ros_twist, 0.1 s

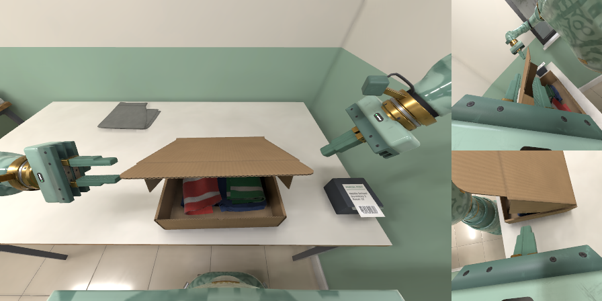R 384 -240 303, 11 48 -87, 99 1 13, 0. L 317 224 322, 2 -100 1, -53 -2 -85, 26. Base. Head 0 49. Camera 153 0 568, 66 0 -75, 0 -100 0

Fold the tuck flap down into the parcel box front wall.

right_twist: {linear: {x: 0.011, y: 0.095, z: 0.112}, angular: {x: -0.42, y: 0.23, z: -0.05}}
right_gripper: {position: 0.000}
left_twist: {linear: {x: 0.003, y: -0.019, z: 0.003}, angular: {x: 0.00, y: 0.00, z: 0.00}}
left_gripper: {position: 0.026}
cmd_vel: {linear: {x: 0.000, y: 0.000}, angular: {z: 0.00}}
head: {pan: 0.00, tilt: 0.00}
